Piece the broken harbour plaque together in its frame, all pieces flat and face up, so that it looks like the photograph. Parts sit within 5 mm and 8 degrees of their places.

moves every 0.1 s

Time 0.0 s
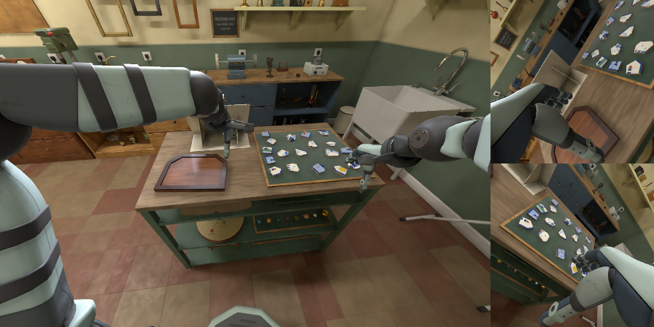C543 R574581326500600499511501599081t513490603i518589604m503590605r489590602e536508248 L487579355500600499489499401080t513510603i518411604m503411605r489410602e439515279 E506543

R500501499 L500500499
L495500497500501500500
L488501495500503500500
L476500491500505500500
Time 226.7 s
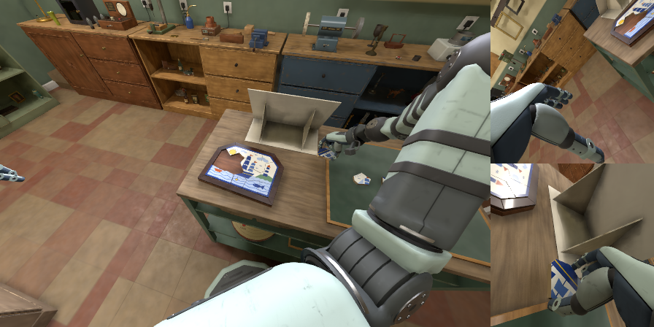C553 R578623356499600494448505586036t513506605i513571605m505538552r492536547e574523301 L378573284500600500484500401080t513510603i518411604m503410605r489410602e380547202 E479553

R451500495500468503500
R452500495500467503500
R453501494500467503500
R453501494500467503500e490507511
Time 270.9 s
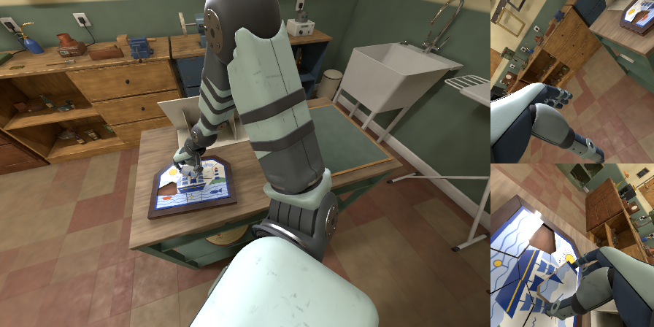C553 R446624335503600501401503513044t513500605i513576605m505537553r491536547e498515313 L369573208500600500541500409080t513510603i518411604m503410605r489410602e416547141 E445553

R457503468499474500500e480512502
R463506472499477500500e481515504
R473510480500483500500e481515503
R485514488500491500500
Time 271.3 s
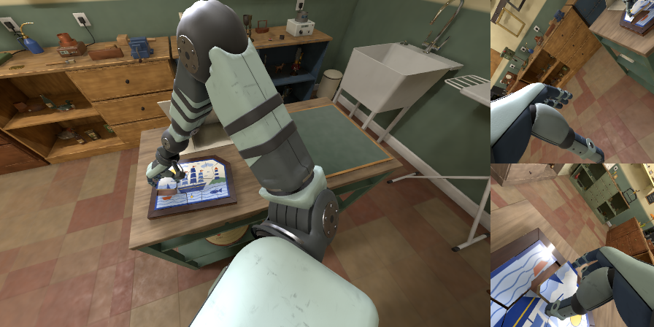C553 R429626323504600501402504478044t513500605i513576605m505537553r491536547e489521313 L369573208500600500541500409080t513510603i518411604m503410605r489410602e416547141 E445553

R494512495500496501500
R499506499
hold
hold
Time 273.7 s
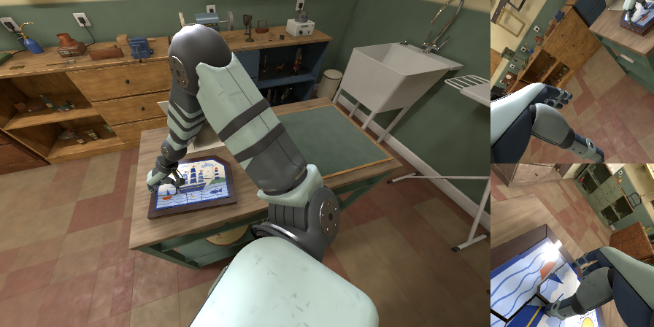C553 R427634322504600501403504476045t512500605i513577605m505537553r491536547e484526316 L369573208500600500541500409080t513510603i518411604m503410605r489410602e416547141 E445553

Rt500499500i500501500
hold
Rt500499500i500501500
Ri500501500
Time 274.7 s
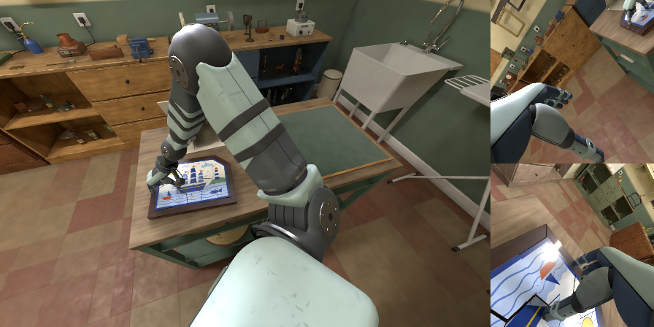C553 R427633322504600501403504476052t513495605i512583605m505536558r491535551e484526315 L369573208500600500541500409080t513510603i518411604m503410605r489410602e416547141 E445553

R503478500
R506466501m500501502r501499504
R516460507
R533460515m500500501
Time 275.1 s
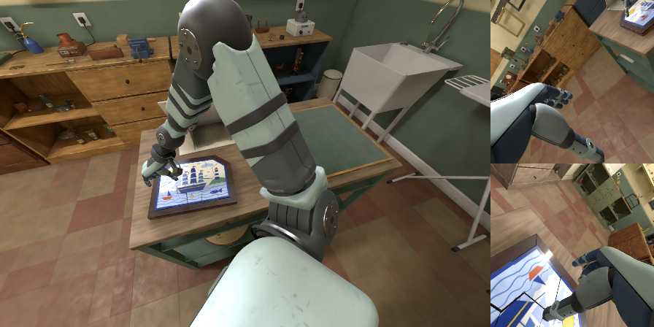C553 R431620323504600502403504476052t513495605i512583605m505537562r492533555e493517312 L369573208500600500541500409080t513510603i518411604m503410605r489410602e417547141 E445553

R546465521499500501500
R553472524
R556477526
R556478526499499501500
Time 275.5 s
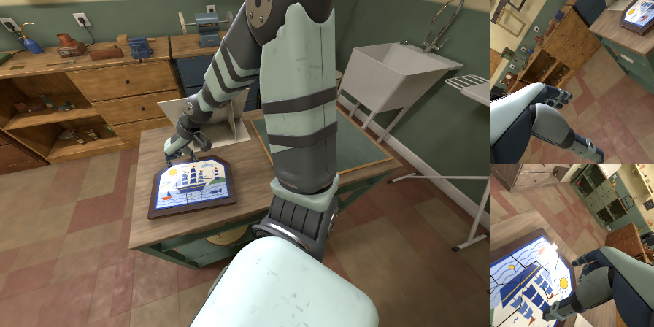C553 R452606333502600501403503476052t513495605i512583605m505536562r492533556e514509311 L369573208500600500541500409080t513510603i518411604m503410605r489410602e416547141 E445553

R556479526e532492490
R556479526e513492484
R552480525500500500500e503494487
R545482522e498497494
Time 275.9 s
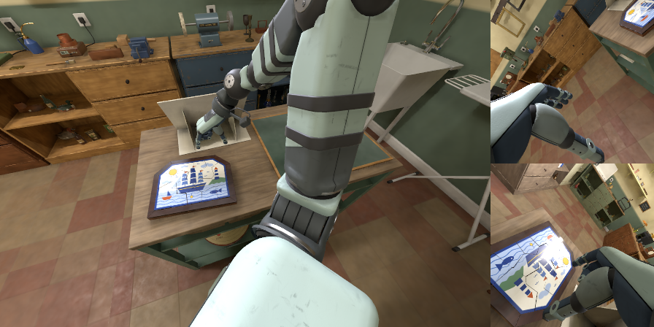C553 R475596344501600500403501476052t513495605i512583605m505536562r492533556e523506306 L369573208500600500541500409080t513510603i518411604m503410605r489410602e416546141 E445553

R536487517500500500500e495500499
R525491512e495501502
R514495507e496501502
R506499502e498501502
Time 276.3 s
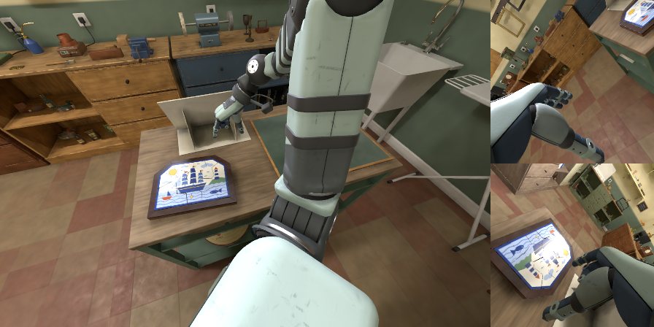C553 R486591350500600500403500476052t513495605i512583605m505536562r492533556e522506306 L369573208500600500541500409080t513510603i518411604m503410605r489410602e416547141 E445553

hold
hold
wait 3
R500501499
hold
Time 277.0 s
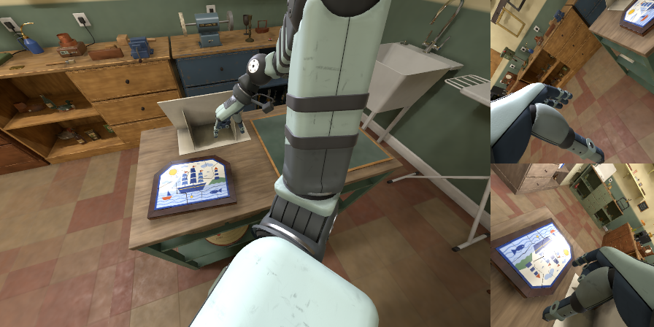C553 R487591350501600500403501476052t513495605i512583605m505536562r492533556e522506306 L369573208500600500541500409080t513510603i518411604m503410605r489410602e416547141 E445553

hold
hold
hold
hold
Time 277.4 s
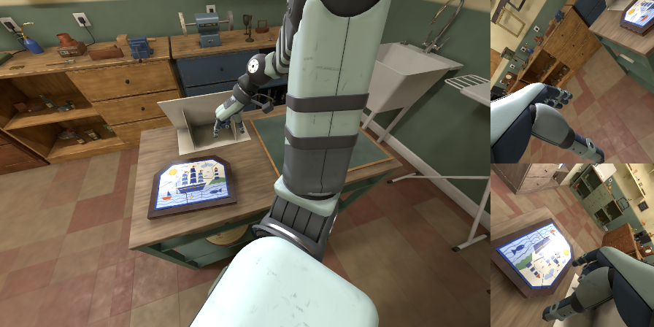C553 R487591350501600500403501476052t513495605i512583605m505536562r492533556e521506306 L369573208500600500541500409080t513510603i518411604m503410605r489410602e416547141 E445553

hold
hold
hold
hold
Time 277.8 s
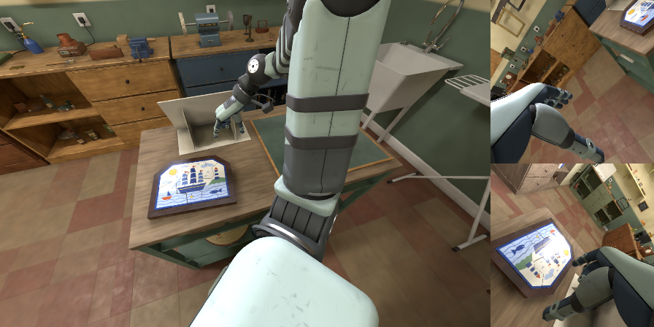C553 R487591350501600500403501476052t513495605i512583605m505536562r492533556e521506306 L369573208500600500541500409080t513510603i518411604m503410605r489410602e416547141 E445553

done
